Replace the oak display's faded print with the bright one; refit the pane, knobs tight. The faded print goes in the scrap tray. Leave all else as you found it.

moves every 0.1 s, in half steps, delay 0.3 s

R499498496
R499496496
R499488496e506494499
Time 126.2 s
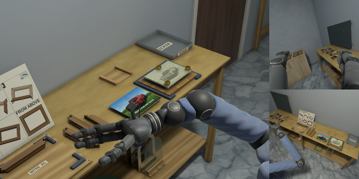C535 R478710473415507448452533582152t500408677i515590678m485590678e624771561

R499476496e506482499
R499464496e508470499
R499456496e508462499
R500446498e504454499
R499440496e502450502
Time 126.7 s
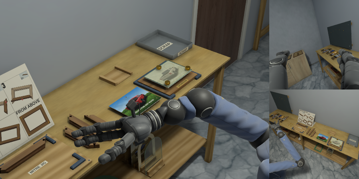C535 R478709473415506448452533582152t500408677i515590678m485590678e624768561

R499450496e504460501
R499462496e506470499
R500460498e508468499
R499452496e506460499
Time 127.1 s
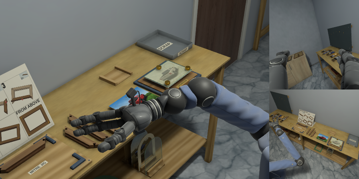C535 R478697473415506448452533582152t500408677i515590678m485590678e624758561

R499450496e506458499
R499452496e506460499
R499454496e508460499
R499452496e506456499
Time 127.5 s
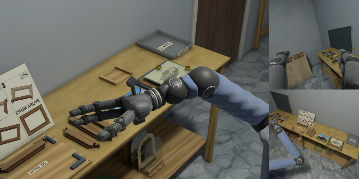C535 R478689473415506448452533582152t500408677i515590678m485590678e624749561

R499452496e506458499
R499452496e506460499
R499452496e506460499
R499450496e508460501
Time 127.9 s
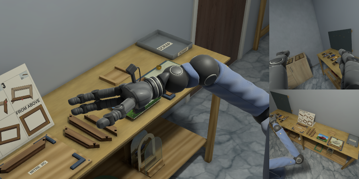C535 R478679473415507448452533582152t500408677i515590678m485590678e624739561

R499456496e508462501
R499462496e508470499
R499462496e508470499
R499464496e510468498
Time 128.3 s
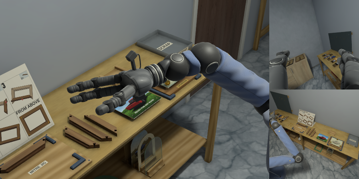C535 R478669473415506448452533582152t500408677i515590678m485590678e623730561

R499472496e510476498
R499484496
hold
hold
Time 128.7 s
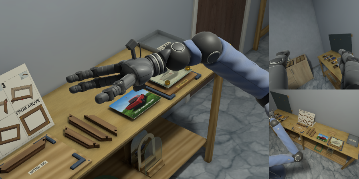C535 R478661473415507448452533582152t500408677i515590678m485590678e624721561

B501499500
B502497501
B505493502
B508489503
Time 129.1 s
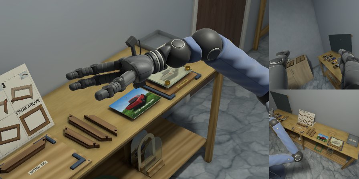C535 R478660473415507448452533582152t500408677i515590678m485590678e624720561

B512484503
B514480504
B517476506
B520473507
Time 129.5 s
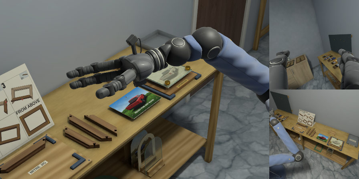C535 R479659475415507447452533581152t500408677i515590678m485590678e624720564

B523469507
B525465508
B528462509
B531459510
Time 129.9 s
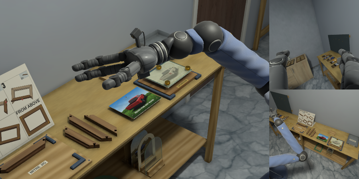C535 R482659485416506446451533581152t500408677i515590678m485590678e626720576

B533456511
B534453511
B536451512
B538449512
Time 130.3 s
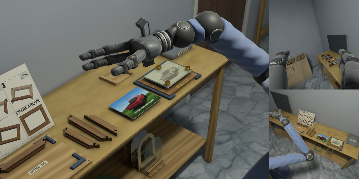C535 R486659500417506444449533579152t500408677i515590678m485590678e627720595

B540447513
B541445513
B542443514
B543442514
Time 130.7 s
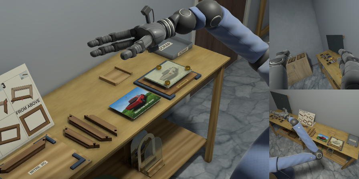C535 R490659520419506441446533578152t500408677i515590678m485590678e628720620

B544441514
B544440514
B544440514
B545440514
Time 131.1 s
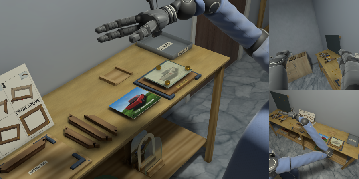C535 R494659544422506438443533575152t500408677i515590678m485590678e628720649

B545440514
B544441514
B543442514
B543442514
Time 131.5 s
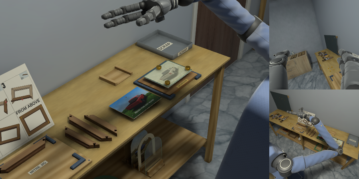C535 R498659569424506435440533573152t500408677i515590678m485590678e627720680

B542444514
B540446513
B538447512
B537449512
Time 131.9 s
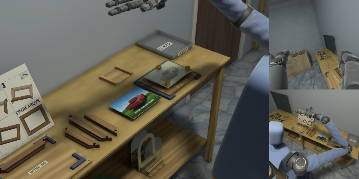C535 R500659594427506432437533570152t500408677i515590678m485590678e625720710

B536452512
B534455511
B531458510
B528461509
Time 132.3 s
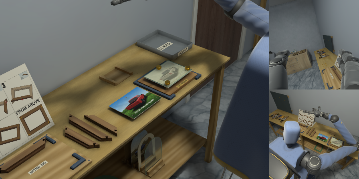C535 R502659614430507429435533568152t500408677i515590678m485590678e622720737

B526464509
B524467508
B522471507
B519475506
